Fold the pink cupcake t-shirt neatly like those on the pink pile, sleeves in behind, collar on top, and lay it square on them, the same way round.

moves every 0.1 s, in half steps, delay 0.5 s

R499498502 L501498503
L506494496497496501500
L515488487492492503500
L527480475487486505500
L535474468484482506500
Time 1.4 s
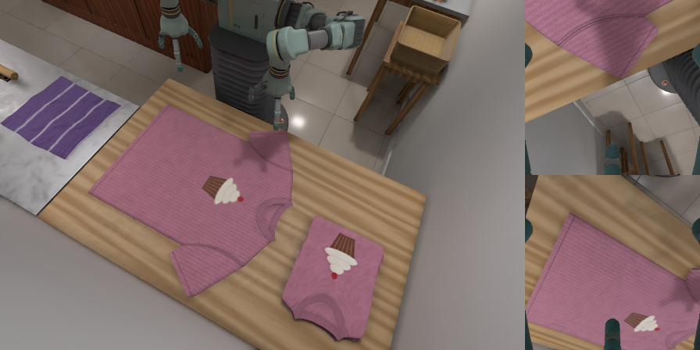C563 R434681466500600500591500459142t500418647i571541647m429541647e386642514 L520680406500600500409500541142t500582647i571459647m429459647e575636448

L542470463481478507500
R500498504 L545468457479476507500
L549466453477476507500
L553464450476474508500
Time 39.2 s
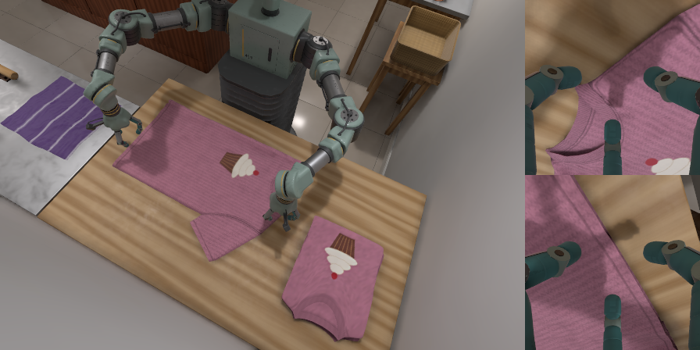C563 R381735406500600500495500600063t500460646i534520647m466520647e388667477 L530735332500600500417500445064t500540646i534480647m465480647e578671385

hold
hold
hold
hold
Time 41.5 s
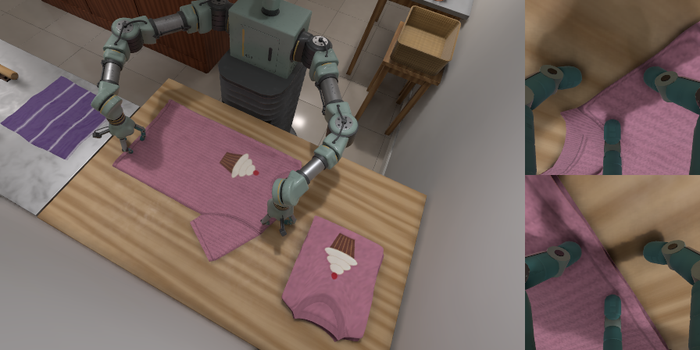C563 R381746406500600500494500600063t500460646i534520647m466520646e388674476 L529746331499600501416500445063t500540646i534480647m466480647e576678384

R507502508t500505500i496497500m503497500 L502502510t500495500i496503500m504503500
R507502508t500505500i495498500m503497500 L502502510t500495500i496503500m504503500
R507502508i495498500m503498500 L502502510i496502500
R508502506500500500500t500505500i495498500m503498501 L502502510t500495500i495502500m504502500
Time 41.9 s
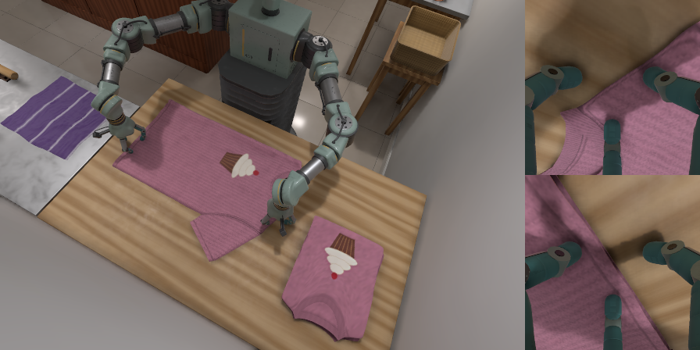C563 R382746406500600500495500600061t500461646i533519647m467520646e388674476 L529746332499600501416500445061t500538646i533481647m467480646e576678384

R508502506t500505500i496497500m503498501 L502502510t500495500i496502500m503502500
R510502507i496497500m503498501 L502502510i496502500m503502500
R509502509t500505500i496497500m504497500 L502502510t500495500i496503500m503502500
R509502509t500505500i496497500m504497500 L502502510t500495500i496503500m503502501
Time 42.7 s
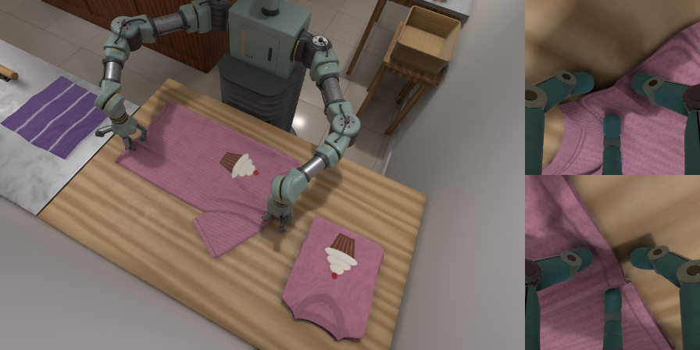C563 R384746408500600500494501600040t500471646i523513647m475515646e387674478 L529746334499600500416500445041t500528646i524486647m474484646e578678385

R509502509t500505500i496497500m503498501 L501502512t500495500i496503500m503503500
R509502509i495497500m503498501 L501502512t500495500i496503500m503502501
R507502508t500505500i495497500m503497500 L501502512t500495500i495503500m503502501
R507502508t500505500i495497499m503497500 L501502512t500495500i495503500m503502501
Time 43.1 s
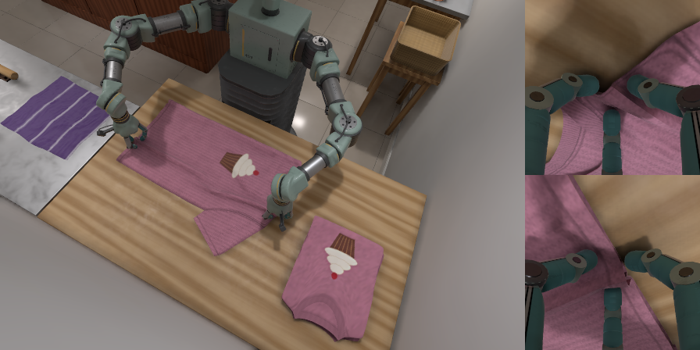C563 R385746408500600499494501600028t500478646i517510647m479513646e386674478 L529746336499600500417500445029t500522647i518489647m479487646e579678385

R507502508i495497499m503497500 L504502511t500495500i495503500m503503500
R509502509t500505500i495497499m503498500 L504502511t500495500i495503499m503503500
R509502509t500505500i496497500m504498500 L504502511t500495500i494503499m503503500
Rt500505500i496498500m503498500 Lt500495500i494503499m503502500
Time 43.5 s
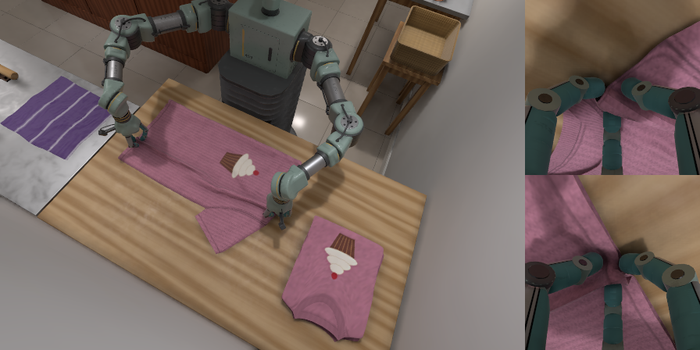C563 R386746409500600499494501600019t500482646i513508647m484510646e386673479 L529746337499600500416500445020t500517646i514492647m483489646e580678385

Rt500505500i495497500m503498500 Lt500495500m503502501
Rt500505500i494497499m504498500 Lt500499500i494503499m504502500
R503504504t500501500i494496499m505497500 Lt500500499i497502499m505503500
Rt500500499i497498498 Lm506504499
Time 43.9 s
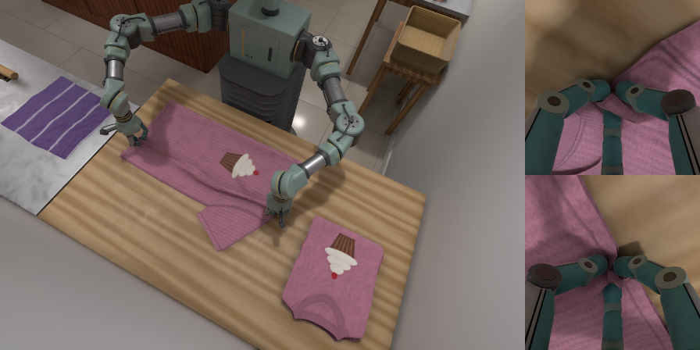C563 R387746410500600499494501600009t500487647i508505647m487508646e386673480 L529746338499600500416500445009t500512647i510495647m487492646e581678385

Rm506496499 Lt500492497i490505495m507504496
Rt500509496i489494494m508495495 Lt500483492i479511486m518510488
Rt500518491i478488485m519490487 Lt500475486i470516476m526515479
Rt500526485i469483475m528485478 Lt500475484i469517474m528517477
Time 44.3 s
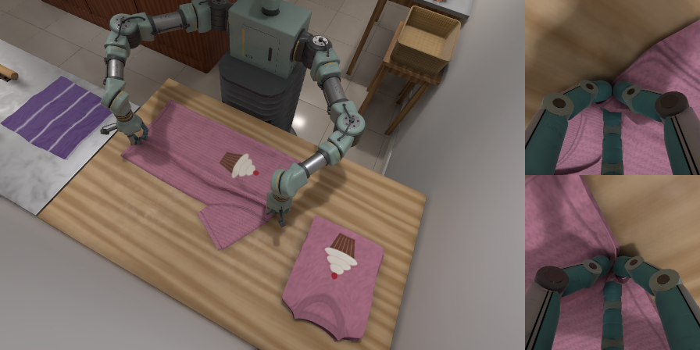C563 R387745410500600499495501600005t500489648i507504649m488507647e385673480 L529746339499600500416499445006t500510648i508495648m489493647e582677385

Rt500526484i467482472m530483476 Lm528517477
hold
Rm529483476
hold
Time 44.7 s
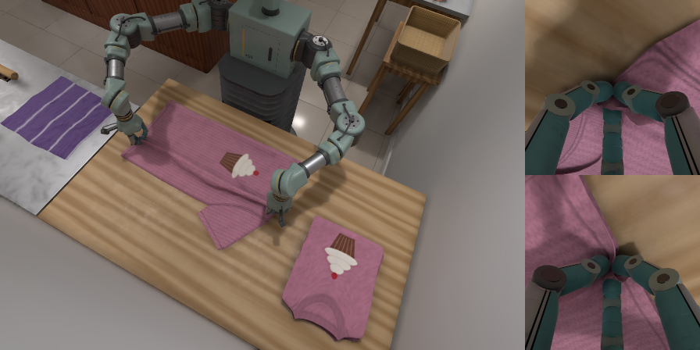C563 R388746410500600499495501600004t500489647i507503648m490505648e386673480 L529746339499600500416500445003t500509647i507496648m490494647e581678385

R502502505 L503500504
R504490511 L505490507
R506478516 L509478513
R509464522 L513464520
R511454528 L515452525
R514450531 L517448528
R515448534 L520448532
R516448536 L519448534
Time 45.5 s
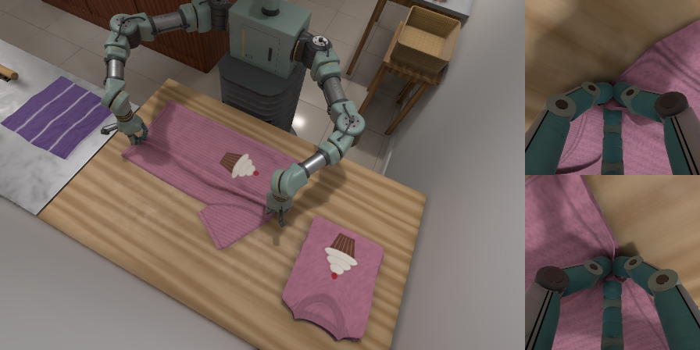C563 R388746410500600500494500600003t500490647i507503648m490505647e385673480 L529746339499600501416500445002t500508647i506496647m490494647e582677385

R518448537 L520448536
R520448541 L521446539
R519448543 L524448543
R520448545 L525448545
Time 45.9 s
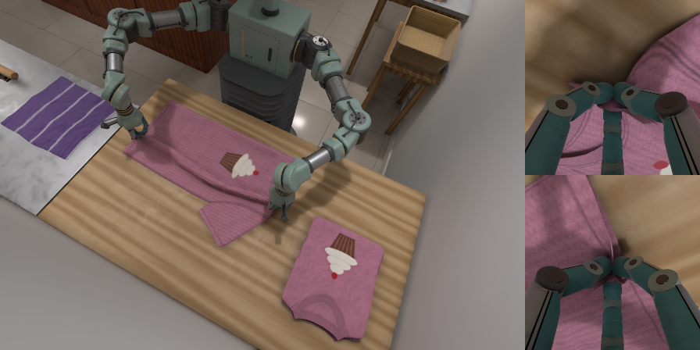C563 R389739414500600500494500600003t500490647i506503648m490505647e383668485 L531739343500600500417500445002t500508647i506496647m490494647e587673387

R522452546 L525450545
R522454546 L525454545
R522458546 L523456544
R522460546 L523460544
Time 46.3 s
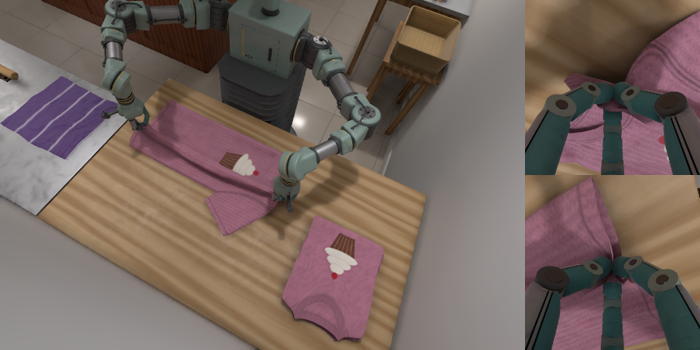C563 R392732419500600500495500600003t500490647i506503648m490505647e382665490 L534732347500600500417500445002t500508647i506496647m490494647e592669389

R521464544 L522464542
R520468541 L521468539
R518472536 L518474536
R513482524 L513480524
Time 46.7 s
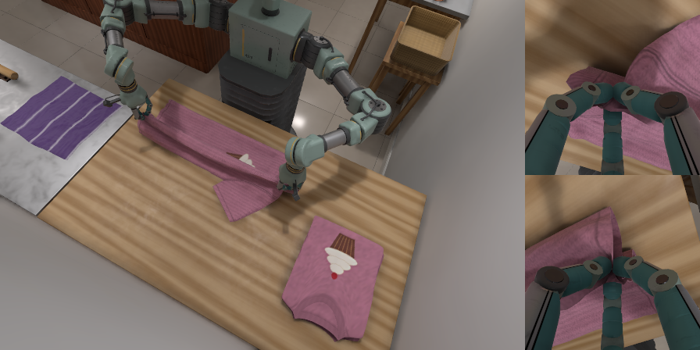C563 R395723427500600500494500600002t500490647i506503648m490505647e380660498 L538723355500600500417500445002t500508647i506496647m490494647e600665392

R506490514
L502494505
hold
hold
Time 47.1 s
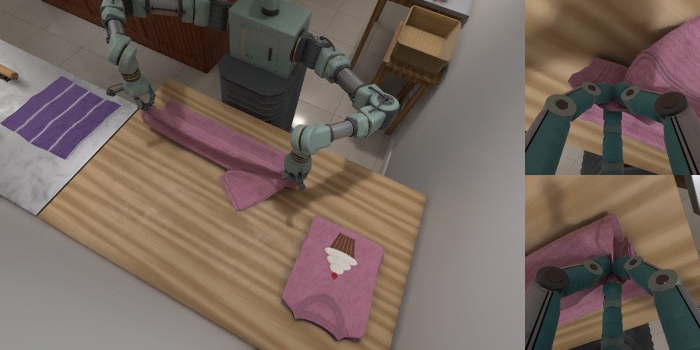C563 R399718434500600500495500600002t500490647i506503648m490505647e379657503 L541718362500600500417500445002t500508647i506496647m490494647e605663395

hold
hold
hold
hold
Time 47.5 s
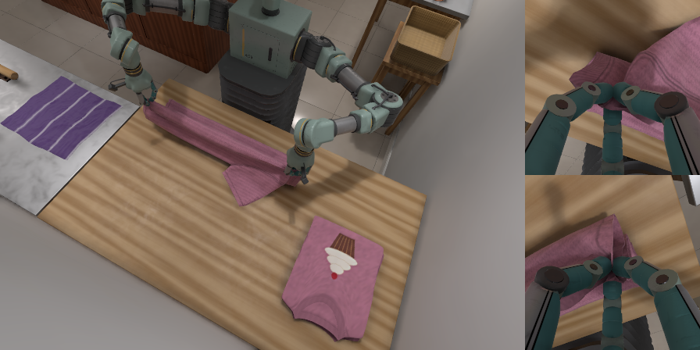C563 R400716436500600500495500600002t500490647i506503648m490505647e379657504 L543716364500600500417500445002t500508647i506496647m490494647e606662396

hold
R505488509 L504490511
R509480518 L509482518
R513470528 L516472528
R517466535 L517466533
R518462537 L520462536
R519460538 L519460538
R521458539 L521458539
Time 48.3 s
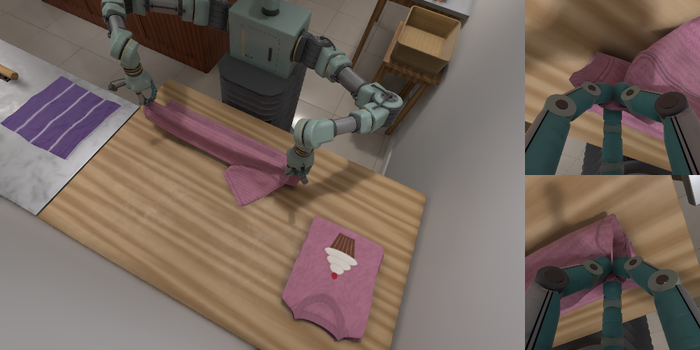C563 R400716437500600500495500600002t500490647i506503648m490505647e379657505 L543716364500600501417500445002t500508647i506496647m490494647e606662396

R522458542 L522456542
R521456544 L521454544
R522454546 L523454544
R522454546 L523454544
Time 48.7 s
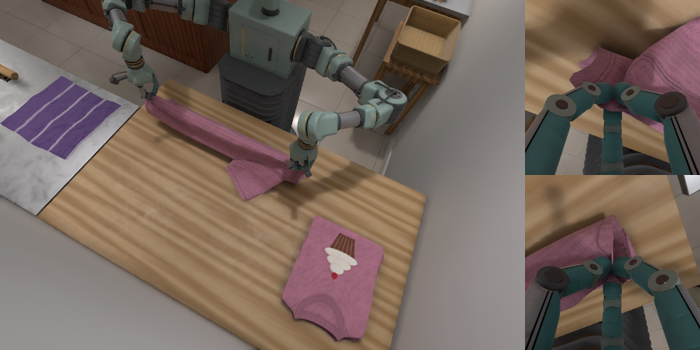C563 R402711441500600500494500600002t500490647i506503648m490505647e379655508 L545711369499600500417500445002t500508647i506496647m490494647e609661398

R523454544 L523454544
R523454544 L523454544
R521454544 L523454544
R519456543 L522456542
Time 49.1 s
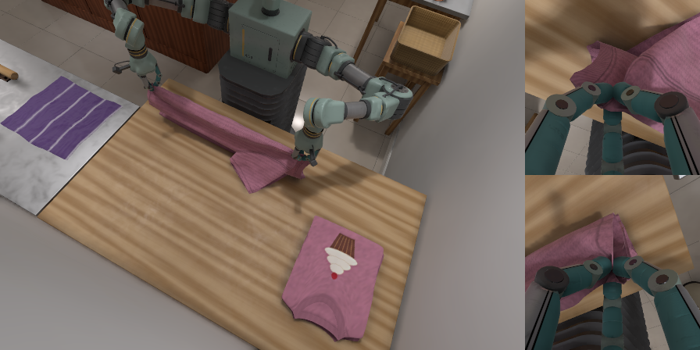C563 R405705447500600500495500600002t500490647i506503648m490505647e379653513 L548705375499600500417500445002t500508647i506496647m490494647e613658401

R519458543 L520458541
R519460538 L519460538
R518462536 L518462536
R517466533 L517466533
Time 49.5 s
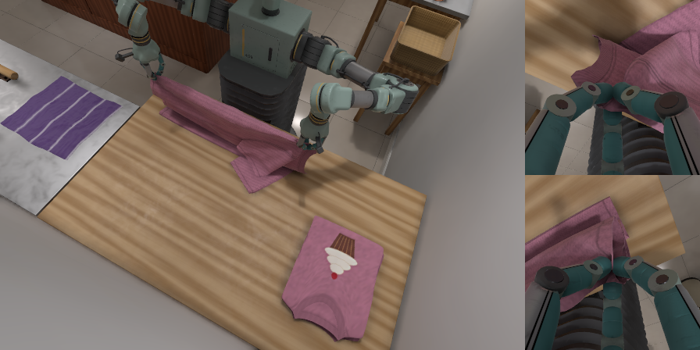C563 R409697455500600500495500600002t500490647i506503648m490505647e379649519 L552697383499600500417500445002t500508647i506496647m490494647e617655405

R515470529 L515470529
R510480520 L510478520
hold
hold
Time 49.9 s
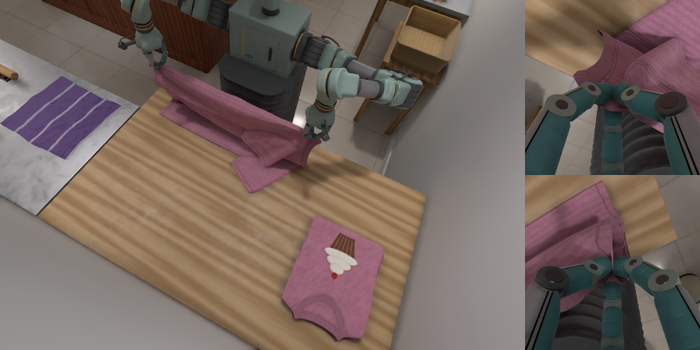C563 R412691461500600500495500600002t500490647i506503648m490505647e380648522 L555691388499600500417500445002t500508647i506496647m490494647e619654407

hold
hold
hold
hold
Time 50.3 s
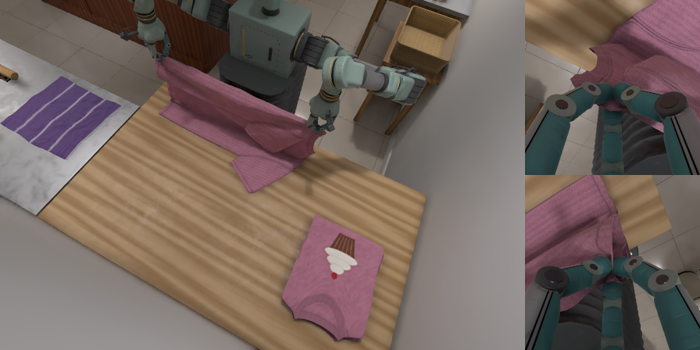C563 R414686465500600500494500600002t500490647i506503648m490505647e381646525 L557686393499600500417500445002t500508647i506496647m490494647e621652410

hold
hold
hold
hold
